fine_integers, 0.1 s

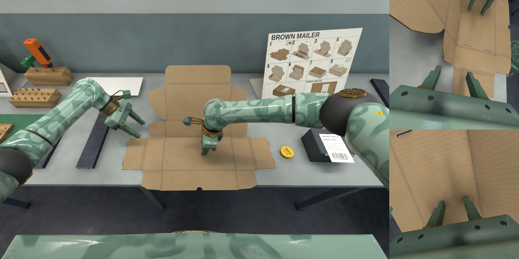R 448 -38 16, 0 14 -99, 100 -2 0, 43. L 510 221 56, -10 -56 -82, -99 5 9, 60. Base. Head 0 55. Camera 123 0 601, 57 0 -82, 0 -100 0
44791,-3836,1598,-21673,-21271,-1553,4340,50986,22093,5599,18207,-18687,4724,5960,0,0,0,-12,9609

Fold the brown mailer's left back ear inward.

44818,-3833,664,-21676,-21227,-1573,4352,51102,20206,3910,18369,-18663,4634,5960,5,3,1,-7,9607
